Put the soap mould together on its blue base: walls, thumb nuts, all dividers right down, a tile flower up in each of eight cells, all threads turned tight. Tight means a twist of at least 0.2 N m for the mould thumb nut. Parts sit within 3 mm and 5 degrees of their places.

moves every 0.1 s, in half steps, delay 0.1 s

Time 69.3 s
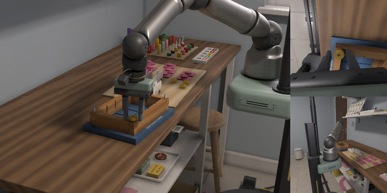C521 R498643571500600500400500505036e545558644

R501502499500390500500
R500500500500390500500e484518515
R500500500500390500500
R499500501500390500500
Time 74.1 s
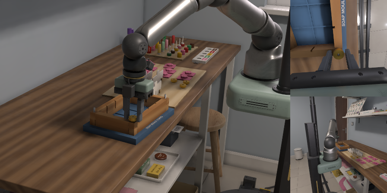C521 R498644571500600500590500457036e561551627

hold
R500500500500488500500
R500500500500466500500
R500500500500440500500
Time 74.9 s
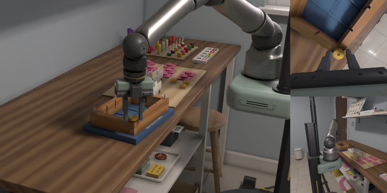C521 R498644571500600500585500553036e556551632

R500500500500390500500
R500500500499388499500
R500500500499388499500
R500500500500390500500
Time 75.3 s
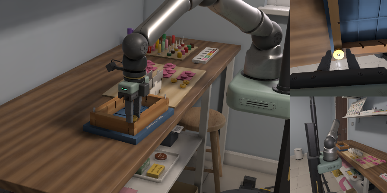C521 R498644571500600500526500597036e553553636

R500500500500388500500
R500500500500388500500
R500500500500390500500e481514521
R501500501500390500500
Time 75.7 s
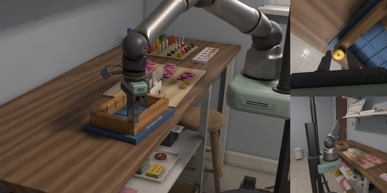C521 R498644571500600500444500583036e549555640

R499500501500388500500
R500500500500388500500
R501502499500388500500
R500500500500388500500
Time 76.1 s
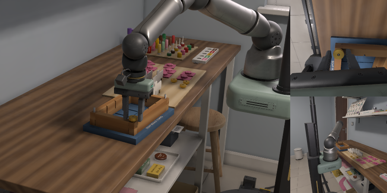C521 R498644571500600500401500511036e545558643

R500500500500388500500
R500500500500390500500e483518517
R500500500500390500500
R500502500500402500500
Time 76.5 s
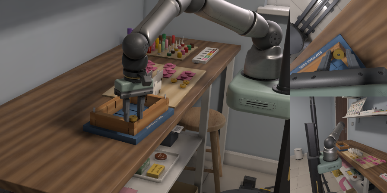C521 R498644572500600500427500432036e542561647

R501500499500426500500
R500500500500454500484
hold
R500500500500496500500
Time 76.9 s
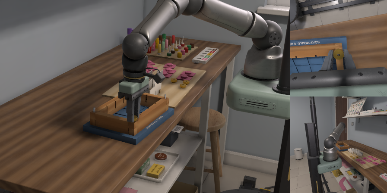C521 R498644571500600500457500410024e541563648

hold
R500500500500512500494
R500500500500534500500
R500500500500562500500
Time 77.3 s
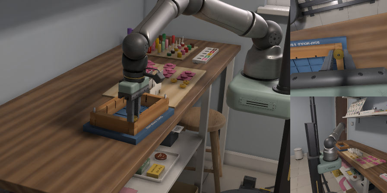C521 R498644571500600500447500415024e541562647

R500500500500590500500
R500500500500606500500e509488492
R500500500500610500500
R500500500500612500500
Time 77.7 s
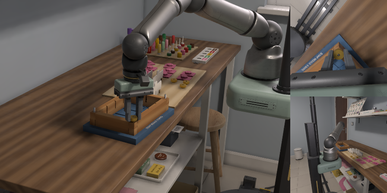C521 R498644571500600500403500475024e544559645

R500500500500612500500
R500500500501612499500
R500500500501612499500
R500500500500612500500
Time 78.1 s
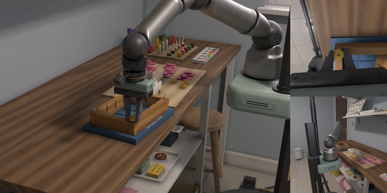C521 R498644571501600500419501558024e547556641

R500500500501612501500e515490486
R501500501501610501500
R500500500500610500500
R500500500501612499500
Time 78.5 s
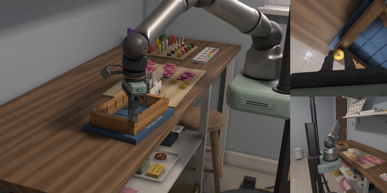C521 R498644571500600500490500600024e551554638

R500500500501612499500
R500500500500612500500
R500500500501612501500
R500500500501610501500
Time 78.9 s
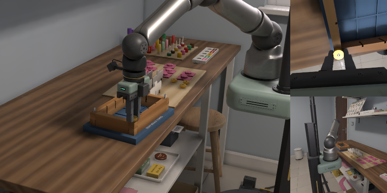C521 R498644571500600500570500572024e555552633

R500500500500610500500
R500500500500612500500e515498483
R500500500500612500500
R500500500500598500500
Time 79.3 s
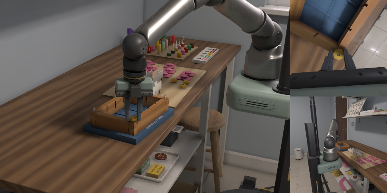C521 R498644571500600500600500494024e559551629

R500500500501574499500
R500500500501546499500
R500500500500518500500
hold
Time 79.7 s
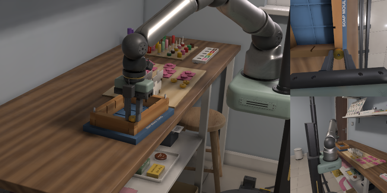C521 R498644571501600500591499458024e561551627

hold
R500500500500500500512
hold
hold
hold
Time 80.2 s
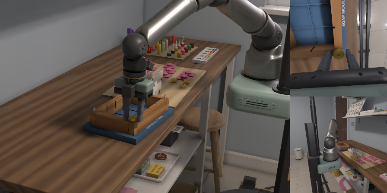C521 R498644571501600500590499457036e561551627

R500500500500488500500
R500500500500466500500
R500500500500438500500
R500500500500410500500
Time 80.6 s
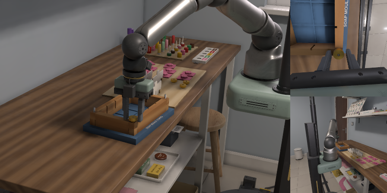C521 R498644571500600500597500475036e559551628

R500500500500394500500
R500500500500390500500
R500500500500388500500e477504525
R500500500500388500500
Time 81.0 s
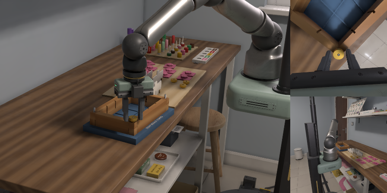C521 R498644571500600500585500553036e555552633

R499500501499390499500
R501500499499390499500
R500500500500388500500
R500502500500388500500
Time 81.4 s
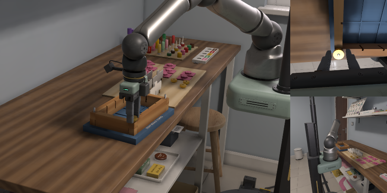C521 R498644571500600500516500599036e551553637

R500502500500388500500
R499500501500390500500
R501498499500388500500
R500500500500388500500e481516521
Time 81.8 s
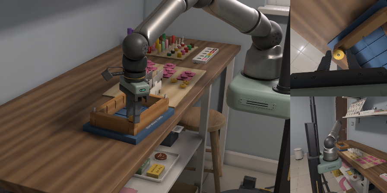C521 R498644571500600500435500576036e548555641

R500502500500390500500
R499500501500390500500
R500500500500388500500
R500500500500388500500
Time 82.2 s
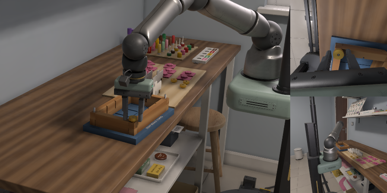C521 R498644571500600500400500500036e544559644

R500500500500388500500
R501500499500388500500
R500502500500402500500
R499500501500426500500e487516512
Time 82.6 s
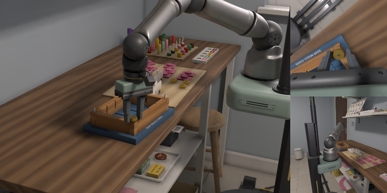C521 R498644571500600500440500420036e542562647

R500500500500454500484
R500500500500482500500
hold
hold
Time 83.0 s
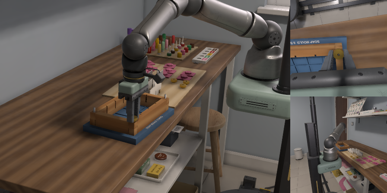C521 R498644571500600500458500409024e541563648

R501500499500512500494
R500500500500534500500
R500500500500560500500
R501500499500588500500
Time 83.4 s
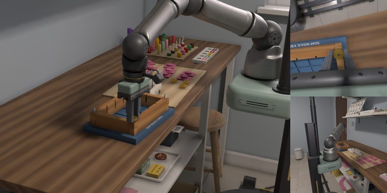C521 R498644571500600500442500419024e541562647

R501500499500606500500
R501500499500610500500
R500500500500610500500
R500500500500610500500e512488489
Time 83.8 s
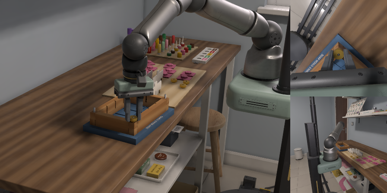C521 R498644572500600500401500485024e545558644

R500500500500610500500
R500500500500610500500
R500500500500610500500
R500500500500610500500
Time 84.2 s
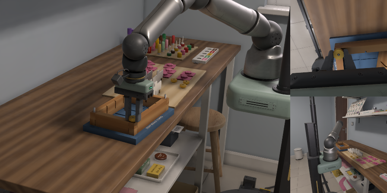C521 R498644571500600500431500572024e548555641

R500500500500610500500
R500500500500610500500
R500500500501610499500e513494485
R500500500501610499500
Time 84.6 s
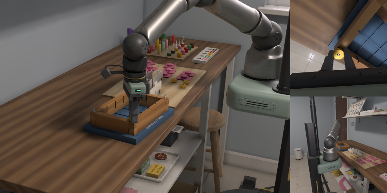C521 R498644571500600500498500600024e552553637

R500500500500610500500
R500500500501610501500
R500500500503610500500
R500500500500610500500
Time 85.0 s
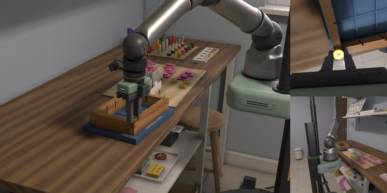C521 R498644571500600500574500568024e556552632

R499500501500596500500
R499500501500574500500
R500500500500546500500e504500496
R500500500501522501500
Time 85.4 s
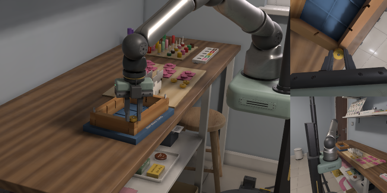C521 R498644571500600500599500511025e558551630

hold
R500500500500502500500
hold
R500500500500514500500
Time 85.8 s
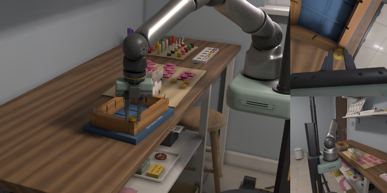C521 R498644571500600500600500506025e558551630

R500500500500536500500
R500500500500538500500
R500500500500520500500
hold
